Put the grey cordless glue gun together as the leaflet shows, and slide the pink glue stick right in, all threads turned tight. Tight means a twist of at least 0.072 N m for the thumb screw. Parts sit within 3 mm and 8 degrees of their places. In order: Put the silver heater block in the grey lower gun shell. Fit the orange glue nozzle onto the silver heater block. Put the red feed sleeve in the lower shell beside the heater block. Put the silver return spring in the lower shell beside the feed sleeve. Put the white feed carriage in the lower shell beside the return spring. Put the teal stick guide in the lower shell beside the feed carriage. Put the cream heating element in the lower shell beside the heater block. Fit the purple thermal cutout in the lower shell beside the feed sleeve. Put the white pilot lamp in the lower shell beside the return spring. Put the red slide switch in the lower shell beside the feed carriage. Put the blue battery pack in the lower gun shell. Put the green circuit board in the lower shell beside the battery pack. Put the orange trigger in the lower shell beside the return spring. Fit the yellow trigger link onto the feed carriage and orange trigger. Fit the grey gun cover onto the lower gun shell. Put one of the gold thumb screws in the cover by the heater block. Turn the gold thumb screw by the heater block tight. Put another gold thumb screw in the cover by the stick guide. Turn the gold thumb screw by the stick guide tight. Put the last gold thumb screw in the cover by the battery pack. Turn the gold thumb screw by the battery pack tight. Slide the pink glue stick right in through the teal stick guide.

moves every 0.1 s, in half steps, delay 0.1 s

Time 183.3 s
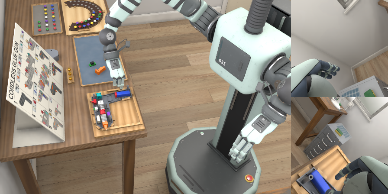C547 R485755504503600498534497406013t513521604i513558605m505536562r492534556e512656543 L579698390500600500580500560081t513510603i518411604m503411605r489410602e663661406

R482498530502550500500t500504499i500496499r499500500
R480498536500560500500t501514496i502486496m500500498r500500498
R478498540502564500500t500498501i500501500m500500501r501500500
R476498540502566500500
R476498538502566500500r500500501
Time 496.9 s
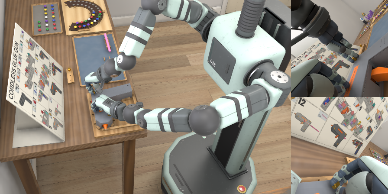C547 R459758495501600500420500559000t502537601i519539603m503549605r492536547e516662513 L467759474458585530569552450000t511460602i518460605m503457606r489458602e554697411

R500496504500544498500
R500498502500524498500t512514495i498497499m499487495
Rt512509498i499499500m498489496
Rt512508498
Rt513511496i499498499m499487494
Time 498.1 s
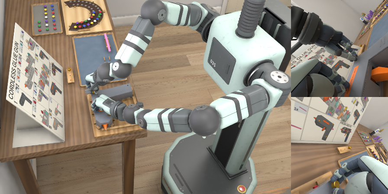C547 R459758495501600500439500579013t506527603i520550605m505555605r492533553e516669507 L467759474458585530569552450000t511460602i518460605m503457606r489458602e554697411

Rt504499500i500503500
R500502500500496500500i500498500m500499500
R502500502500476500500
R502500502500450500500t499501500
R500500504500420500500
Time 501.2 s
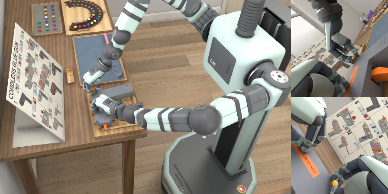C547 R459759496501600501406501466005t510530604i520548605m505546605r492534553e513655534 L467759474458585530569552450000t511460602i518460605m503457605r489458602e554697411

R498498498500568500500t508523490i497488495m499487494r500500498
R500498496500566500500t509525489m498486493r500500498
R500498496500566500500t511524489r500500498
R498498496500566500500i496489495r500500498
R500498494500566500500
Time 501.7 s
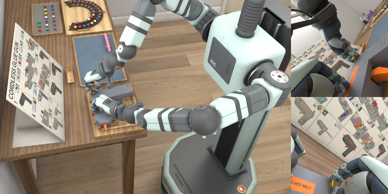C547 R459758497501600501403501525002t506531603i521545605m508545605r492534550e516658520 L467759474458585530569552450000t511460602i518460605m503457605r489458602e554697411

R500498492500566500500t514524489m496487492r500501498
R500498492498564500500t510522490m496488493
R500498492498552500500
R502498492498538498500
R502498490498520498500t511518493i498487495m497488494r500501499
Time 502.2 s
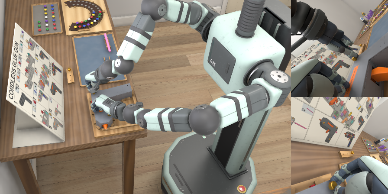C547 R458758497500600501431499573000t504537600i518545605m507543604r492535548e516667509 L467759474458586530569552450000t511460602i518460605m503458605r489458602e554697411

Rt510512495
Rm497485492
Rt511512495i499487494
R502500500500500500500
Ri500486494
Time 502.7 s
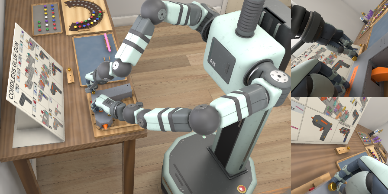C547 R458758497500600500439500579000t504543599i517544605m506545606r492536547e516669507 L467759474458586530569552450000t511460602i518460605m503458605r489458602e554697411

R502500498
Rt510513494m498484492
hold
Rt510508497i503492497m499489494r500500501
Rt508493502i504503499m500501497r500499504
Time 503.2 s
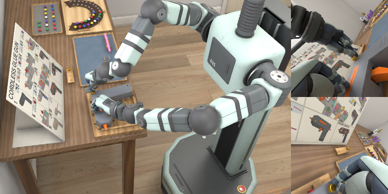C547 R458757497499600501439499580000t504542599i515542605m505545607r492536547e516668507 L467759474458586530569552450000t511460602i518460605m503458605r489458602e554697411

Rt506480504i503514501m500513500r500497506
Rt506477505i501514501m498513500r500498506
Rt506475505i501513501m500510500r500500505
Rt508474505m500504499r500500503
Rt509473506r500500502
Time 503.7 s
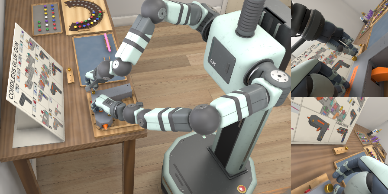C547 R458757498499600501440499580011t507535600i520557605m506559606r492534554e516668508 L467759474457586529569552450000t511460602i518460605m503458605r489458602e554697411

Rt511474505
Rt510481502 L504524502
Rt500502500
R500498498t496510500
R502494494498498498500t495511500 L504522500
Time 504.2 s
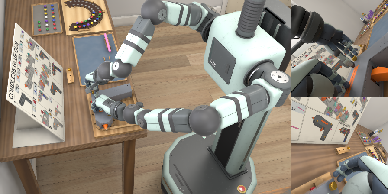C547 R458758496500600501439499579036t517510605i520559605m506559605r492534556e516669507 L467759474457585530569552450000t511460602i518460605m503457605r489458602e554697411

R502488494t497507499
R500482500500498498500
R500482500500488500500
R500490500500474500500
R498494502500446500500
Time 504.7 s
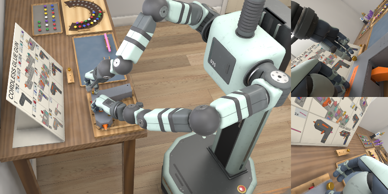C547 R459754495501600500434500575027t513520604i520559605m506559605r492534556e517666508 L467759474458585530569552450000t511460602i518460605m503457605r489458602e554697411

R498498502498420500500
R500498502498402500500
R500500500498396500500
R500500500498394502500
R500500500498396502500
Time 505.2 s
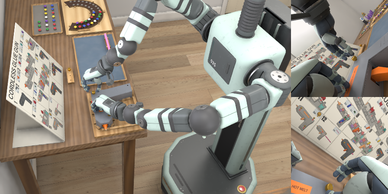C547 R459754495501600500400501507027t513520604i520559605m506559605r492534556e517655523 L467759474457585530569552450000t511460602i518460605m503457605r489458602e554697411

R498500502498396500500
R498500502500394500500
R498500502500394500500
R500500500498392500500
R500500500498396502500
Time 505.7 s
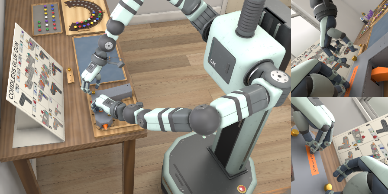C547 R459754495501600500436501423027t513520604i520559605m506559605r492534556e512655544 L467759474457586530569552450000t511460602i518460605m503457605r489458602e554697411

R500500500498404502500
R500500500500428500500
R500500500500456500500
R502500498500480500500
hold
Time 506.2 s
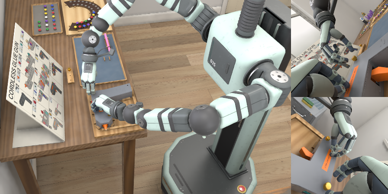C547 R459754495501600500495500400027t513520604i520559605m506559605r492534556e506664548 L467759474458586530569552450000t511460602i518460605m503457605r489458602e554697411

hold
R500504500i500499500m500499500
R500508502t500503500i500496500m500497500
R502516504t500505499i500497499m499497499r500500499
R502520504502500502500t500500501i500499500m500499500r499500500
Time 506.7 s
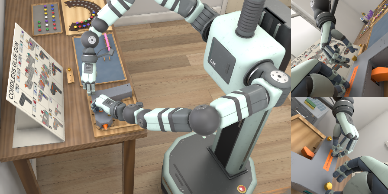C547 R459755495501600500496500400023t513521604i520557605m506557605r492534556e505665548 L467759474458585530569552450000t511460602i518460605m503457605r489458602e554697411

R502518504t500499500r499500500
R500510500t501508498i499495499m500495499r500500499
R500506500t500501500i500499500m500499500r501500500
Rt500506499i500497499m500497499
Rt499497501i501502501m500502501r500500501
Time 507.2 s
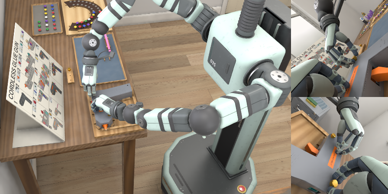C547 R459758496500600501496501400016t513525604i519554605m505554605r492534555e504666547 L467759474458586530569552450000t511460602i518460605m503457605r489458602e554697411

hold
Rt500498501i500500501m500499501
R500500500502498500500t500503501i500496500m500495500
Rt500505500i500494499m500494499
Rt500506500i500494500m500494500
R502500500500498500500t500506500i500495500m500495500
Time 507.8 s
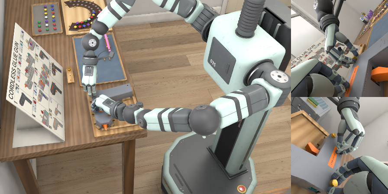C547 R459758496500600502497502400011t512527605i520551605m505550605r492534556e504666547 L467759474458585530569552450000t511460602i518460605m503457605r489458602e554697411

Rt500502500i500499500m500499500
R500500500500504500500t501510496i499495498m499496497r500500499
R500502500500522500500t502518492i498492496m499492495r500500497
R502500500500540500500t502518492i498491496
R502498500500548500500t503518493i498490496m500492497
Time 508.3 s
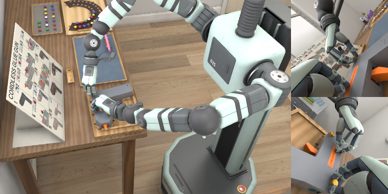C547 R459759496500600502488502401005t512530604i520549605m505548604r492534554e505665547 L467759474458586530569552450000t511460602i518460605m503457605r489458602e554697411

R502498498500550500500r500500498e512480506
R500498498500552500500m500491496r500500498
R500498498500548500500t506520492r500500498
R500498498500530500500t506518493r500500498
Rt507517494r500500498
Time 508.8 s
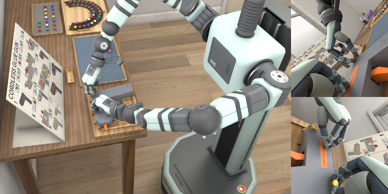C547 R459759496501600502447502415004t509531604i521548605m505548605r492534551e508660547 L467759474458586530569552450000t511460602i518460605m503457605r489458602e554697411

R500498500t509520492i497491497m499490495r500501498
Rt509522490i497490496m499489494r500501498
Rt510525488i497489495m499488493
Rr500501499
Ri497488495r500501499
Rt511524489m500488494
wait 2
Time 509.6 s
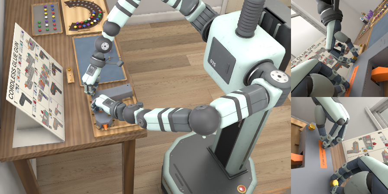C547 R459759496501600501445502416004t509531604i520548605m506548605r492536547e509659547 L467759474458586530569552450000t511460602i518460605m503457605r489458602e554697411

hold
R500498498500512500500
R502498498500520500500t511525488r500501500
R502498498500524500500
R502498498500522500500
R502498498500514500500
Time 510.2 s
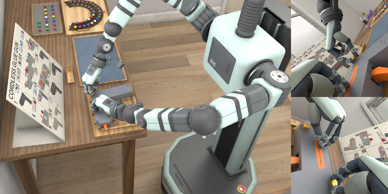C547 R459759496501600501436501423004t509531604i520548605m507548605r492536547e509658546 L467759474458586530569552450000t511460602i518460605m503458605r489458602e554697411

R502498498500506500500t513525488i497487494
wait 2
Rt507513496i499493498m498493497
Rt500501500i501500500m500499500
Rt500499500m500501500
Ri500501500
Ri499501500m500501500
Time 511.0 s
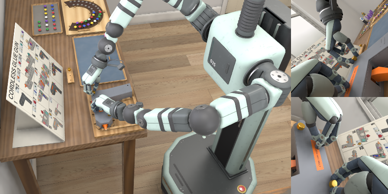C547 R459758496501600501431501427008t508529604i520549605m507549605r492537547e510657545 L467759474458586530569552450000t511460602i518460605m503457605r489458602e554697411

Rt501500500i499502500m500501500
Rt502496499i500505499m501505499
Rt504491500i500509500m500509499r500499504
Rt504490500m499510500r500498505
Rt503494501m498506501r500498506
Ri500501500m498502500r500499504
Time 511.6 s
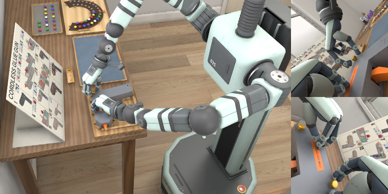C547 R459758496501600501431501427026t512520604i520559605m507559605r492535551e510657545 L467759474458585530569552450000t511460602i518460605m503457605r489458602e554697411

Rm499499500r500499503
R500496500t500501500
R500492500
R500478500
R500462500
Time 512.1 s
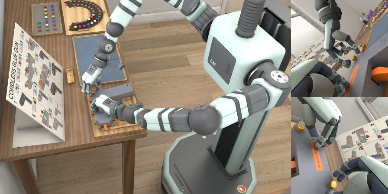C547 R459757496501600501431501427027t513519605i520559605m506559605r492534555e510657545 L467759474458585530569552450000t511460602i518460605m503457605r489458602e554697411

R500454504
R500460510
R500472514
R500486512
R500496508
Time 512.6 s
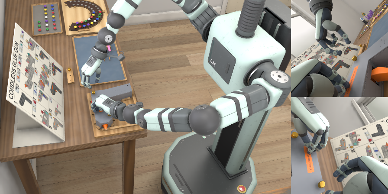C547 R459748498501600501431501427027t513520605i520559605m506559605r492534555e515651548 L467759474457585530569552450000t511460602i518460605m503457605r489458602e554697411

hold
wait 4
R500502500
hold
hold
hold
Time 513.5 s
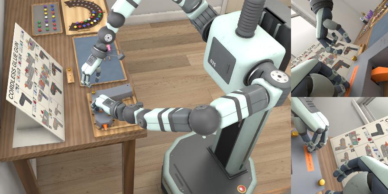C547 R459748499501600501431501427027t513520605i520559605m506559605r492534555e515651549 L467759474458585530569552450000t511460602i518460605m503457605r489458602e554697411

Rt500499500i500502500
Rt500493501i499509502m499494497
Rt500482501i497520501m499484483
Rt500475500i494525499m499479467
Rt500477498i495520497m500486465
Ri498511497m500494479
Ri498504498m501498492
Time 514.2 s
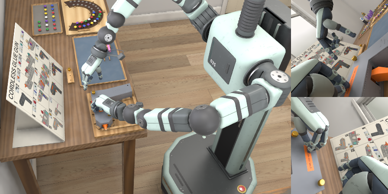C547 R459748499501600501431501427053t512496605i515585605m504537573r492534555e515651549 L467759474458585530569552450000t511460602i518460605m503457605r489458602e554697411

Rm501500495
Ri499502499 Lt502500500
Lt502499500
Lt503499500
Rt500503501i499499500
R498500504500502500500t500508501i499496500
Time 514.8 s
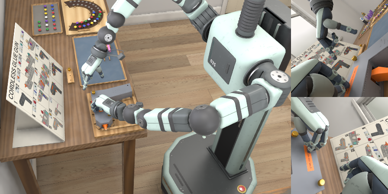C547 R459748499501600501431501427059t512490603i513586605m506537562r492534555e515651549 L467759474458585530569552450000t511460602i518460605m503457605r489458602e554697411

R492500512t500511501i500494500
R478500530500508500500t500512500i500493499
R460500554500512500500t500511500i500493499
R447500572500516500500t500511500i500493499
R441500582500518500500t500511500i500492500
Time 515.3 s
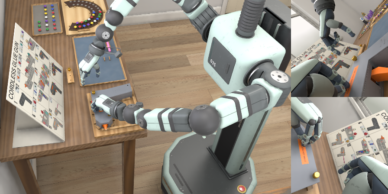C547 R455748505501600501428501431039t512504604i512575605m506537562r492534555e514652552 L467759474458585530569552450000t511460602i518460605m503457605r489458602e554697411

R437500586500520500500t500511500i500490500
R437500586500520500500t500510500i500489500
R437502586500520500500t500505500
R437504584502520502500t501505499i501492499
R441516580502518502500t500499500i500499500
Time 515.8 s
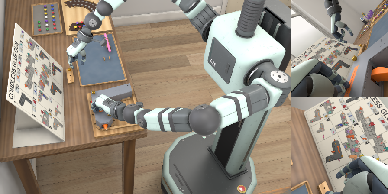C547 R439748526501600500417501444017t513519605i512561605m506537562r492534555e511657560 L467759474458586530569552450000t511460602i518460605m503457605r489458602e554697411

R450532568500516500500t500502500i500498500
R466538550500512500500t500506499i500494499
R482530526t501517495i502483495m500500497r500500498
R494516508t500501500i500499500m499500500r500500501
Rt499495502i499506502r500500501
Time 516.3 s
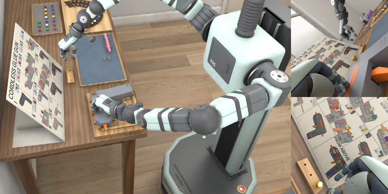C547 R428755542501600501411502455005t513527603i513551604m506537561r492534555e506667564 L467759474458586530569552450000t511460602i518460605m503458605r489458602e554697411

Rm500500502
Rt500496501
hold
R500500498500502500500
R500502498
